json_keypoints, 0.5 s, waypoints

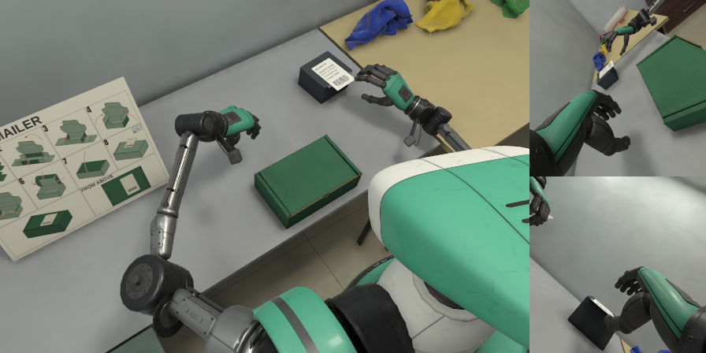R 614 -353 908, 83 37 -43, 33 29 90, 56, tips 15 12 124, 21 82 125, 4 82 125, -13 82 121, -27 85 109. L 586 39 922, 13 -11 -99, -27 95 -14, 47, tips 15 -16 124, 21 -77 125, 4 -77 125, -12 -78 122, -28 -80 109. Base. Camera 13 300 1777, 45 -26 -85, -46 -89 2
{"right": {"points": [514.6, -397.1, 959.6, 601.1, -364.1, 874.4, 626.3, -341.9, 942.2], "thumb": [15.4, 11.5, 124.0], "index": [20.9, 82.1, 125.0], "middle": [4.4, 82.2, 125.5], "ring": [-12.9, 82.3, 121.1], "little": [-27.3, 84.5, 109.0]}, "left": {"points": [570.8, 52.3, 1040.3, 577.5, 71.1, 917.4, 595.2, 7.4, 926.8], "thumb": [15.2, -15.7, 124.3], "index": [20.9, -77.5, 125.3], "middle": [3.9, -77.4, 125.4], "ring": [-12.5, -78.2, 121.5], "little": [-27.6, -80.2, 109.2]}, "base": [0.0, 0.0, 0.000]}

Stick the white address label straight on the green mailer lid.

{"right": {"points": [510.8, -396.2, 962.5, 597.8, -363.2, 877.7, 622.6, -341.0, 945.6], "middle": [4.4, 82.1, 125.4]}, "left": {"points": [566.0, 53.3, 1043.1, 573.4, 71.8, 920.2, 591.0, 8.4, 929.7], "thumb": [15.0, -15.7, 124.3], "index": [21.4, -78.3, 125.3], "middle": [3.8, -77.0, 124.9], "ring": [-12.5, -78.0, 121.3], "little": [-27.8, -81.1, 109.2]}, "base": [-1.5, 0.0, 0.001]}
